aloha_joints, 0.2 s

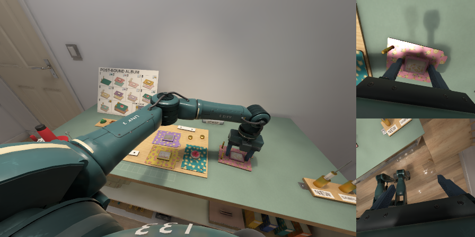R joints 15 126 0 120 128 -87 24, 304 -372 251, 0 0 -100, 0 -100 0, 110. L joints 86 4 -95 67 -92 84 73, 513 -24 19, 0 1 -100, 17 -99 -1, 68. Torso joints 309. Base. Head 29 36. Camera 106 43 452, 71 39 -59, 49 -87 0
[1.503, 0.070, -1.657, 1.164, -1.599, 1.468, 1.270, 0.62, 0.258, 2.200, 0.002, 2.092, 2.243, -1.510, 0.417, 1.00, 0.309, 0.000, 0.000, 0.000, 0.507, 0.629]

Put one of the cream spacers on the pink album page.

[1.523, 0.073, -1.645, 1.172, -1.586, 1.487, 1.273, 0.62, 0.259, 2.200, 0.002, 2.093, 2.243, -1.510, 0.417, 1.00, 0.309, 0.000, 0.000, 0.000, 0.507, 0.629]
